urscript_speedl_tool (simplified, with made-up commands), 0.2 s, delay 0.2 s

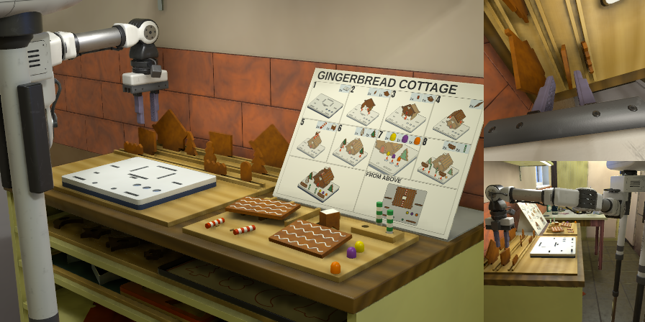R -256 403 1977, 0 100 0, -77 0 -64, 32. Base. Camera 1360, -1 26 97, 100 2 0

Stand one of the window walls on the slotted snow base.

speedl(in_tool([0.000, 0.006, 0.099, 0.00, 0.00, 0.00]), a=5)
rq_move(181)
set_base([0.000, 0.000, 0.00])
